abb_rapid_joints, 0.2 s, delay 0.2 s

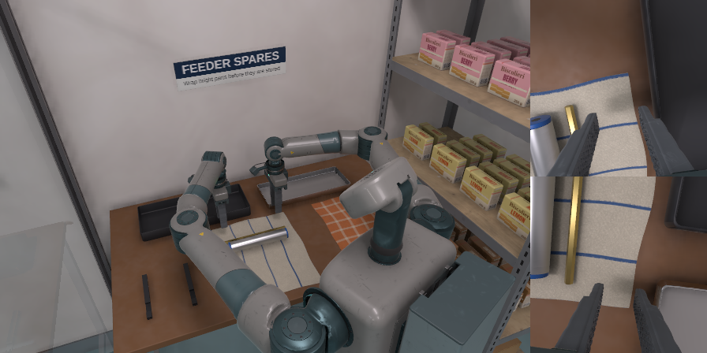R joints 94 38 -94 91 -87 88 -14, 660 -226 59, 0 0 -100, 92 -39 0, 38. L joints 90 1 -88 52 88 -92 -62, 742 -25 59, 0 0 -100, 92 -39 0, 50. Torso joints 657. Base. Camera -245 558 1024, 64 -52 -57, -65 -76 -4
T_ROB_R: MoveAbsJ [93.7,37.8,-94.4,91.4,-87.3,87.6,-13.9], vmax, fine, tool0;
T_ROB_R: g_MoveTo 38.0;
T_ROB_L: MoveAbsJ [89.8,1.4,-87.7,52.4,88.4,-91.6,-61.7], vmax, fine, tool0;
T_ROB_L: g_MoveTo 49.9;
Set_torso [656.8];
Set_base [0.0,0.0,0.0];

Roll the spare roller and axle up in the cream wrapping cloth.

T_ROB_R: MoveAbsJ [91.9,38.0,-95.0,92.8,-88.8,85.9,-12.6], vmax, fine, tool0;
T_ROB_L: MoveAbsJ [88.1,2.2,-88.1,54.1,87.3,-90.2,-60.8], vmax, fine, tool0;
T_ROB_L: g_MoveTo 41.5;
